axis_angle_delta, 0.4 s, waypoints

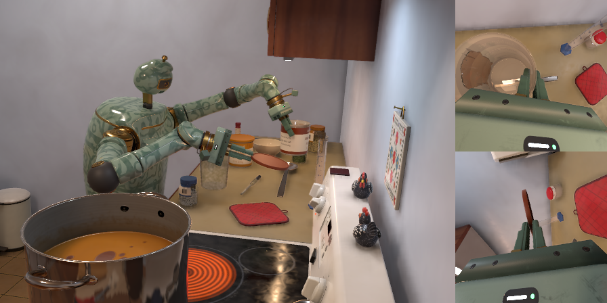R 577 -281 221, 94 19 -26, -26 -4 -96, 8. L 667 125 212, 54 -15 -83, -27 -96 -1, 8. Base. Camera 850 -1705 635, -23 94 -27, 97 24 4

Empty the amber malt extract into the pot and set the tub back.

right position: 0.0 0.0 0.0; rotation: 0.32 -0.66 0.68 0.1; gripper: 0.0
left position: 6.5 -0.1 -5.1; rotation: -0.84 -0.55 -0.02 1.1; gripper: 0.0
base: 0.0 0.0 0.0
